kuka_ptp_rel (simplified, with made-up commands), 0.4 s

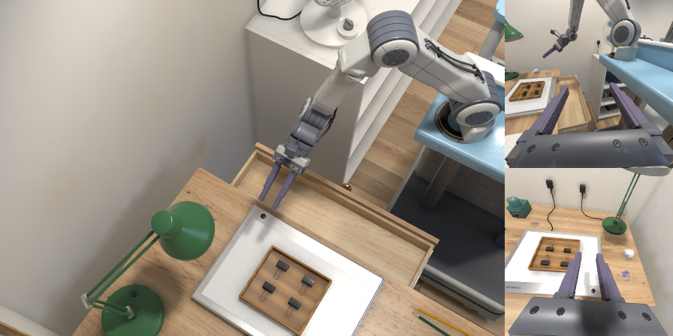R joints 55 38 121 112 45 22, 694 -495 338, 82 -4 -57, -2 -100 3, 28. L joints 22 39 129 51 87 17, 521 78 412, -27 -95 -18, -96 25 13, 80. Torso joints 754. Camera 1153 -173 1630, -35 -28 -89, -54 84 -5

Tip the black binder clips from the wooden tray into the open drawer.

R: PTP_REL {A1 -7.41, A2 13.06, A3 -10.33, A4 7.95, A5 -1.99, A6 -2.93}
